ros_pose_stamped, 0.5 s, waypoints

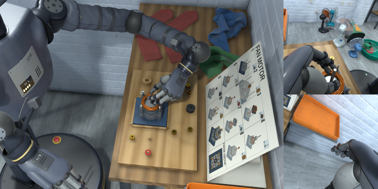R 404 -271 277, 0 0 -100, 100 0 0, 96, tips 15 -12 123, 21 106 124, 4 106 125, -13 107 122, -28 104 102. L 470 186 125, -68 -19 -71, -26 97 -1, 21, tips 15 -28 124, 23 -65 125, 6 -65 125, -10 -40 62, -22 -40 57. Camera 721 -523 1049, -24 58 -78, 92 38 0
right_pose: {position: {x: 0.4042, y: -0.2709, z: 0.2771}, orientation: {x: -0.707, y: -0.707, z: 0.000, w: 0.000}}
right_gripper: {position: 0.0960}
right_thumb: {thumb_x: 0.0149, thumb_y: -0.0120, thumb_z: 0.1231}
right_index: {index_x: 0.0211, index_y: 0.1056, index_z: 0.1242}
right_middle: {middle_x: 0.0040, middle_y: 0.1063, middle_z: 0.1253}
right_ring: {ring_x: -0.0125, ring_y: 0.1067, ring_z: 0.1216}
right_little: {little_x: -0.0281, little_y: 0.1043, little_z: 0.1022}
left_pose: {position: {x: 0.4697, y: 0.1856, z: 0.1249}, orientation: {x: 0.120, y: -0.917, z: 0.053, w: 0.376}}
left_gripper: {position: 0.0214}
left_thumb: {thumb_x: 0.0150, thumb_y: -0.0285, thumb_z: 0.1245}
left_index: {index_x: 0.0235, index_y: -0.0647, index_z: 0.1249}
left_middle: {middle_x: 0.0057, middle_y: -0.0650, middle_z: 0.1249}
left_ring: {ring_x: -0.0098, ring_y: -0.0404, ring_z: 0.0623}
left_little: {little_x: -0.0220, little_y: -0.0400, little_z: 0.0569}

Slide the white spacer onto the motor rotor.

right_pose: {position: {x: 0.4042, y: -0.2710, z: 0.2771}, orientation: {x: -0.707, y: -0.707, z: 0.000, w: 0.000}}
left_pose: {position: {x: 0.4613, y: 0.1955, z: 0.1733}, orientation: {x: 0.048, y: -0.940, z: 0.020, w: 0.336}}
left_gripper: {position: 0.0273}
left_thumb: {thumb_x: 0.0150, thumb_y: -0.0255, thumb_z: 0.1245}
left_index: {index_x: 0.0235, index_y: -0.0677, index_z: 0.1249}
left_middle: {middle_x: 0.0067, middle_y: -0.0680, middle_z: 0.1249}
left_ring: {ring_x: -0.0097, ring_y: -0.0403, ring_z: 0.0655}
left_little: {little_x: -0.0216, little_y: -0.0397, little_z: 0.0583}
